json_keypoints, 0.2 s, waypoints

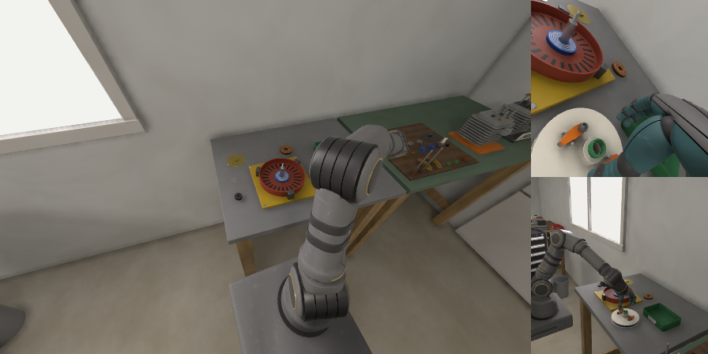R 376 -294 79, 0 0 -100, 99 16 0, 69, tips 13 -1 105, 18 80 105, 3 80 105. Base. Camera 13 131 593, 62 -23 -75, -34 -94 0
{"arm": {"points": [375.9, -294.4, 199.1, 331.9, -301.2, 79.1, 419.4, -286.8, 79.0], "thumb": [12.9, -1.5, 104.5], "index": [17.7, 79.9, 105.4], "middle": [3.2, 79.8, 105.3]}, "base": [0.0, 0.0, 0.000]}

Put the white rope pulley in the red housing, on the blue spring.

{"arm": {"points": [375.6, -294.0, 195.1, 332.7, -301.0, 75.2, 417.8, -286.7, 75.0], "thumb": [13.0, 1.6, 104.5], "index": [17.7, 77.3, 105.4], "middle": [3.2, 77.3, 105.3]}, "base": [0.1, -0.6, 0.001]}
